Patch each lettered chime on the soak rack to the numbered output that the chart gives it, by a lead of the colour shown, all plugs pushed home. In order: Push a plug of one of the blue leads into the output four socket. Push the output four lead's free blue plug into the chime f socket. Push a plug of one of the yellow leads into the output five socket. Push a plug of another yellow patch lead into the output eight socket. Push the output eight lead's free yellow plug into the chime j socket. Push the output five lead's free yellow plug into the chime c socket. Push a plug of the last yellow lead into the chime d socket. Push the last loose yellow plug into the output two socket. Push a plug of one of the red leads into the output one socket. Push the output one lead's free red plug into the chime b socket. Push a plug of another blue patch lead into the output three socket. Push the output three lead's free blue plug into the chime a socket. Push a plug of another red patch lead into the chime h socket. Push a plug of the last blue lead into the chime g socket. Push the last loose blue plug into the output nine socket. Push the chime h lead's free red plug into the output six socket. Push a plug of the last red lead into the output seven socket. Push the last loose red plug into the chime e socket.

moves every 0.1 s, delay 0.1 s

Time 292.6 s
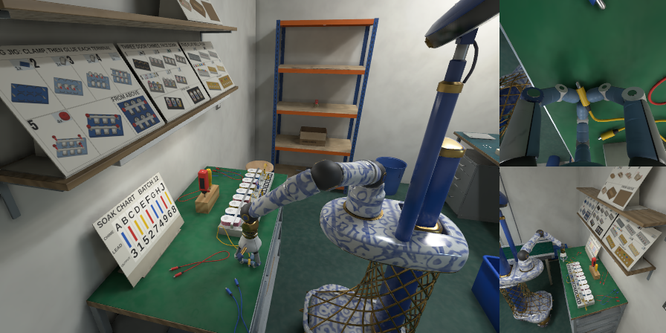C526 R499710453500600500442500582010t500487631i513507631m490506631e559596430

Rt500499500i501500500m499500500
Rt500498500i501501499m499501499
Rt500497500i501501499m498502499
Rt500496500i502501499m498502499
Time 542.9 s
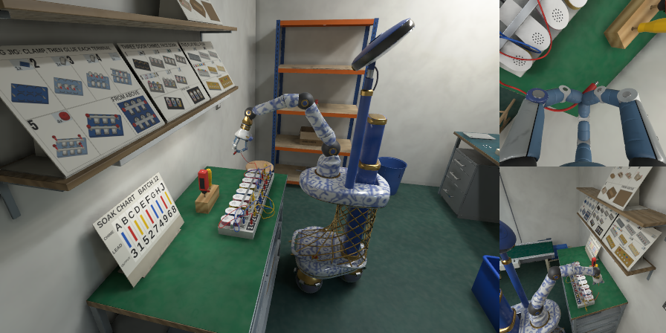C526 R481654631463591482408461492001t500491633i506504629m493507633e581578627

R530466523517491502500
R531469524517491502500
R532471524517491501500
R534473521517491501500
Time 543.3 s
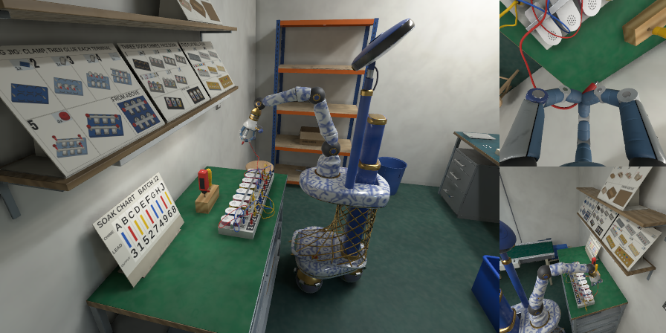C526 R493641641461592499412462471001t500491633i506503629m493507633e597571625

R533478513517491500500
R524492490517491500500
R514507466517491499500
R506516452518491499500
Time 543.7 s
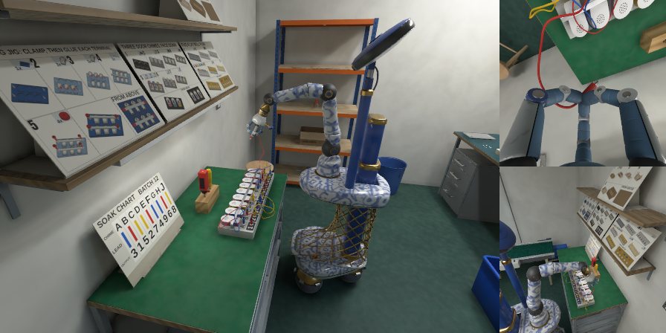C526 R503637638459590515417470452001t500491633i506503629m493507633e609568624

R505517451517492499500t500506496i498499499m507494494
R505517451517492499500
R505517452517492498500
R504519452517492498500
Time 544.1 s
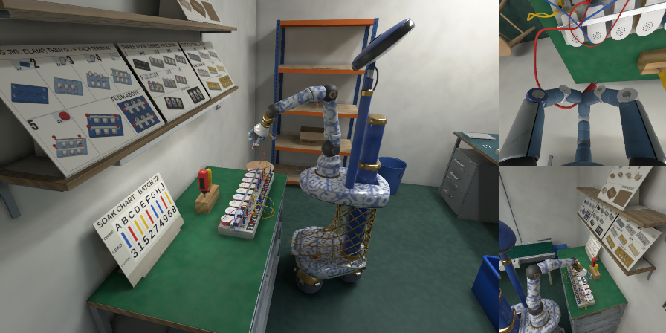C526 R505644619458585532423485438001t500491633i506504629m493507633e607568619

R504520452516492497500
R504520453516493497500
R504521453517493497500
R504523454517493497500
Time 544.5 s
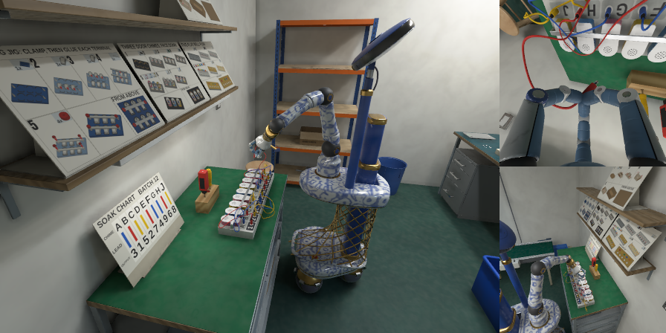C526 R507652599457577547430505428001t500491633i506504629m493507633e598572609

R505524455517493496500
R505527456516494496500
R504530457516494496500
R503534459514495496500
